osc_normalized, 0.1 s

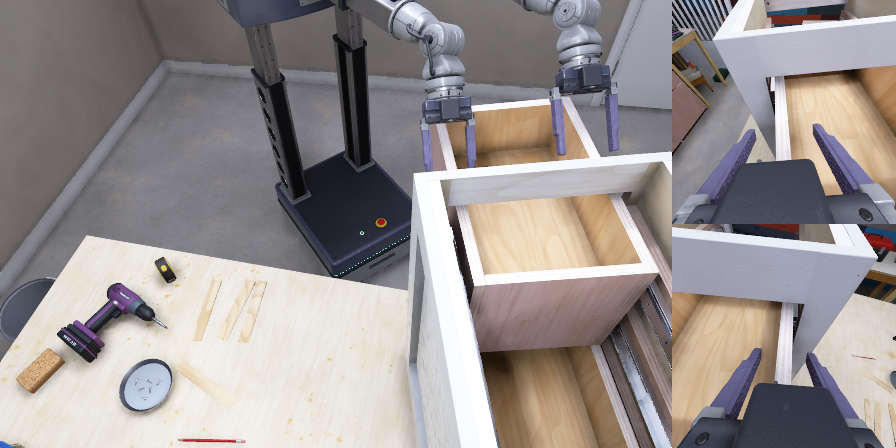R 858 -213 603, 64 -35 -69, -48 -88 0, 63. L 950 18 618, 69 -38 -62, -48 -88 0, 80. Camera 1308 -650 1266, -56 25 -79, 51 86 -9

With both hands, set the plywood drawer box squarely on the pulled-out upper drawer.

[-0.092, 0.051, 0.067, -0.044, -0.080, 0.001, -1.00, -0.080, 0.045, 0.059, -0.034, -0.063, 0.000, -1.00]
